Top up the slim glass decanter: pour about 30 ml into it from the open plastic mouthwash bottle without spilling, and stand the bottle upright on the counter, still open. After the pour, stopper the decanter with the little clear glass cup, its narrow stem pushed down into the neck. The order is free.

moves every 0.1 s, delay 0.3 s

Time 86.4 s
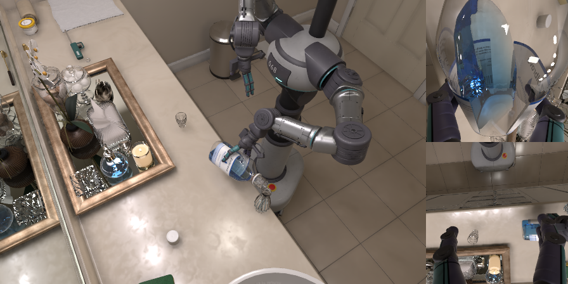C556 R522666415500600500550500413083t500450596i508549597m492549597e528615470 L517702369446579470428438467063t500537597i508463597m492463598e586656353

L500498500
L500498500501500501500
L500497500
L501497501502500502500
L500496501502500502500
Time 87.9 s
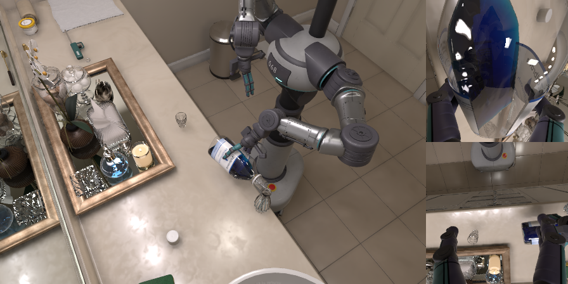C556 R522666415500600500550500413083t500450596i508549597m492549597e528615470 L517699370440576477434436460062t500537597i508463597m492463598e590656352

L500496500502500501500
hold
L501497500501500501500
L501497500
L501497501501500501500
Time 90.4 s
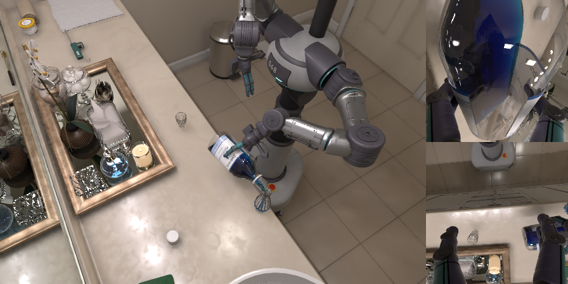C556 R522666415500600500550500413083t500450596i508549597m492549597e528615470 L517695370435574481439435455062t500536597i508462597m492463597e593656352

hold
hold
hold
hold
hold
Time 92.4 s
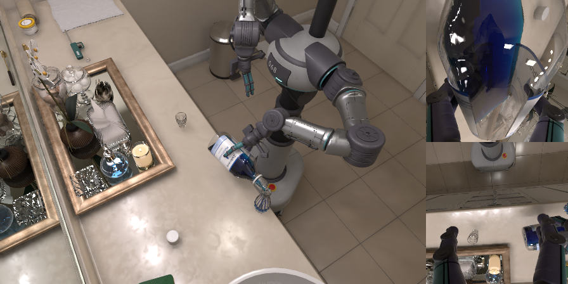C556 R522666415500600500550500413083t500450596i508549597m492549597e528615470 L517695370435574481439435455062t500536597i508462597m492463597e593656352

hold
hold
hold
hold
hold
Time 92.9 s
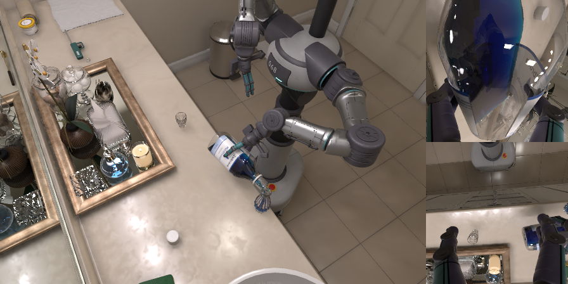C556 R522666415500600500550500413083t500450596i508549597m492549597e528615470 L517695370435574481439435455062t500536597i508462597m492463597e593656352

hold
hold
hold
hold
hold
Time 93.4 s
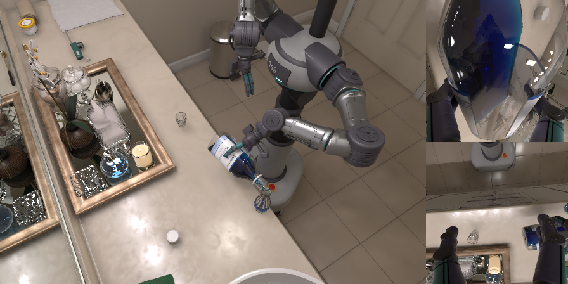C556 R522666415500600500550500413083t500450596i508549597m492549597e528615470 L517695370435574481439435455062t500536597i508462597m492463597e593656352

hold
hold
hold
hold
hold
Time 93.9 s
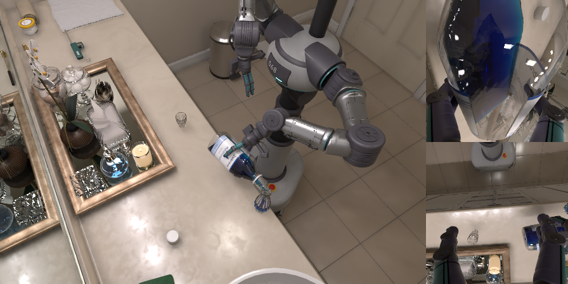C556 R522666415500600500550500413083t500450596i508549597m492549597e528615470 L517695370435574481439435455062t500536597i508462597m492463597e593656352

hold
hold
hold
hold
hold
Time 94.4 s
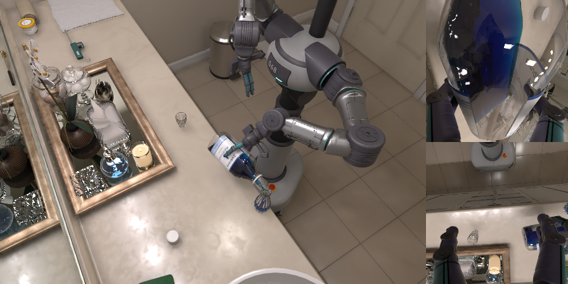C556 R522666415500600500550500413083t500450596i508549597m492549597e528615470 L517695370435574481439435455062t500536597i508462597m492463597e593656352

hold
hold
hold
L501501501499500499500
L501503501498500498500
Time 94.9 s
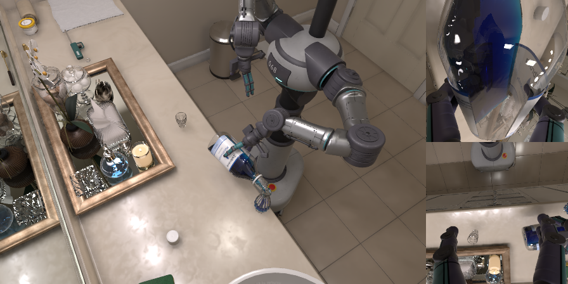C556 R522666415500600500550500413083t500450596i508549597m492549597e528615470 L517695370435574481439435455062t500536597i508462597m492463597e593656352

L500506501497501497500
L500507501495501496500
L500508501494501495500
L500508500493501494500
L499507494490501492500
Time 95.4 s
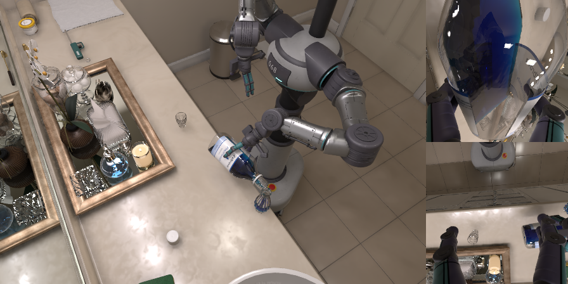C556 R522666415500600500550500413083t500450596i508549597m492549597e528615470 L517697370437575480437436457062t500536597i508462597m492463597e592656352

L499504488487501490500
L499501482486500489500
L498499477485500489500
L498498475485500489500
L498497475485500489500
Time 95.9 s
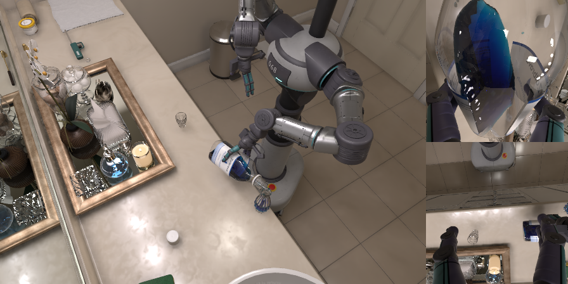C556 R522666415500600500550500413083t500450596i508549597m492549597e528615470 L516701368447579468427439469062t500536597i508462597m492463597e586655353

L498497474485499489500
L498497474485499489500
L498497474485499489500
L497497474485500489500
L497498474485500489500
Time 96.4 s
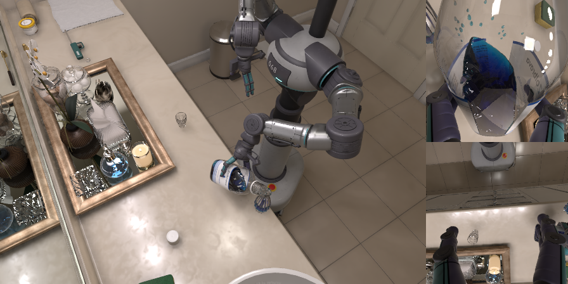C556 R522666415500600500550500413083t500450596i508549597m492549597e528615470 L516700354464576446416449484062t500536597i508462597m492463597e580652356

L498499472485499489500
L498500469485499489500
L498501467486500489500
L497502466486500489500
L497503465485500489500
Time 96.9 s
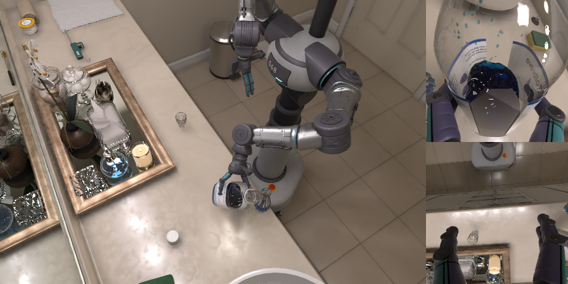C556 R522666415500600500550500413083t500450596i508549597m492549597e528615470 L514700339480564426406465495062t500536597i508463597m492463597e573651358

L497503464485500489500
L497503464485499489500
L498504466486499490500
L499506469488500492500
L501508475491500494500
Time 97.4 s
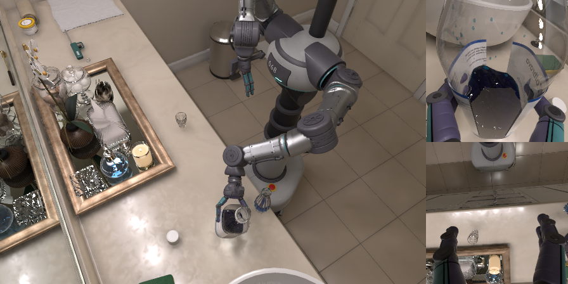C556 R522666415500600500550500413083t500450596i508549597m492549597e528615470 L513701319492545411401485502062t500536597i508463597m492463597e566656361

L503510481494500496500
L503511487
L503511491
L502510494
L502508496t500481499i500516500m500516500
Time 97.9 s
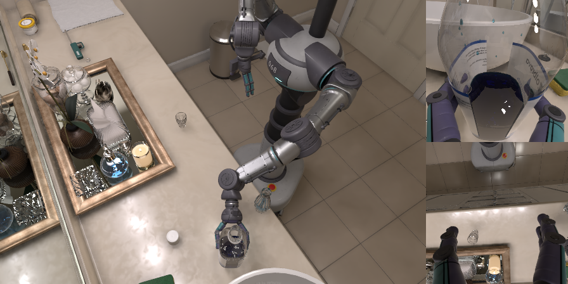C556 R522666415500600500550500413083t500450596i508549597m492549597e528615470 L513705304497528404400500503062t500536597i508463597m492463597e560667365

Lt500494500i500505500m500505500
Lt500501500i500499500m500499500
hold
Li500499500m500499500
L501500500t500499500i500499500
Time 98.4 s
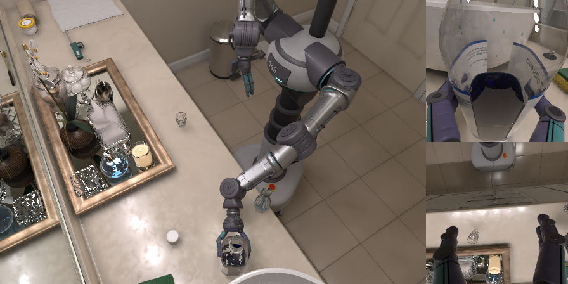C556 R522666415500600500550500413083t500450596i508549597m492549597e528615470 L514709301497527404400500503063t500537597i508463597m492463597e559673367

Lt500501500i500498500m500498500
Lt500506500i500493500m500493500
L500500500t500510500i500491500m500490500
Lt500510499i500493500m500492500
Lt500505500m500497500
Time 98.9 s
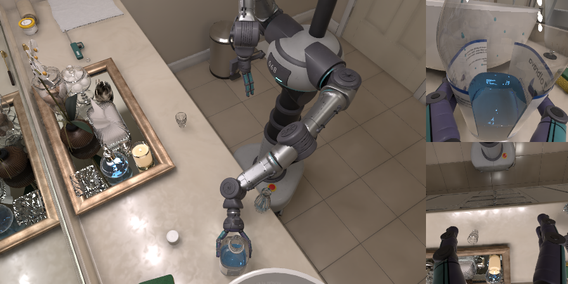C556 R522666415500600500550500413083t500450596i508549597m492549597e528615470 L514710301497527404400500503070t500541596i508459597m492460597e559673366

hold
Lt500499500
Lt500498500
hold
hold
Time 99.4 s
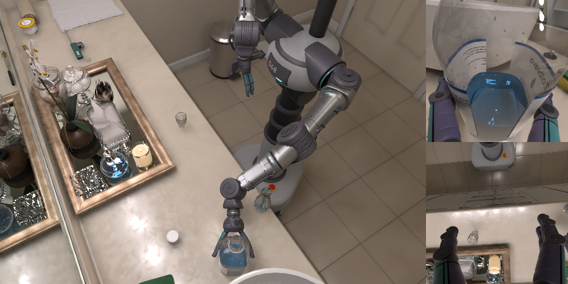C556 R522666415500600500550500413083t500450596i508549597m492549597e528615470 L514710301497528404400500503083t500552596i508451597m492451597e559673367

hold
hold
hold
hold
hold
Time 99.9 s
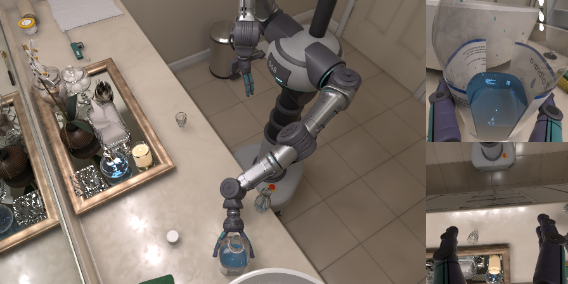C556 R522666415500600500550500413083t500450596i508549597m492549597e528615470 L514710301497527404400500503083t500550596i508451597m492451597e559673367

hold
hold
hold
L500498509
L500495519
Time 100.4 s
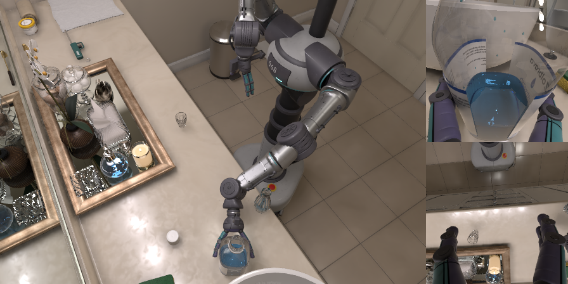C556 R522666415500600500550500413083t500450596i508549597m492549597e528615470 L514710301497527404400500503083t500550596i508451597m492451597e559673367

L501491527
L502488532
L502486533
L501485532e504483498
L500485527
